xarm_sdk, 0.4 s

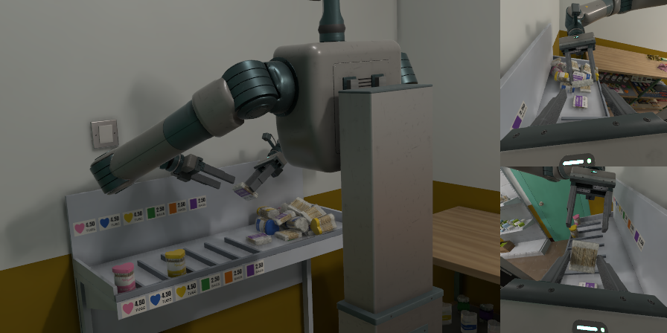R 589 -96 185, -17 87 -47, 94 0 -35, 65. L 602 -10 224, -18 -86 -48, -94 1 33, 86. Base. Camera -992 999 630, 80 -56 -19, -58 -81 -5
right.set_servo_cartesian([589.2, -95.6, 184.6, -143.7, -54.3, 58.9])
right.set_gripper_position(434)
left.set_servo_cartesian([602.0, -10.2, 224.3, 145.2, -54.5, -61.0])
left.set_gripper_position(574)
base.move(0.0, 0.0, 0.0)

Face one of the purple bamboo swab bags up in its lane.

right.set_servo_cartesian([589.0, -96.2, 184.9, -143.7, -54.3, 58.9])
right.set_gripper_position(418)
left.set_servo_cartesian([605.7, -28.5, 233.6, 153.2, -42.3, -71.8])
left.set_gripper_position(521)
base.move(-0.1, -0.1, 0.0)
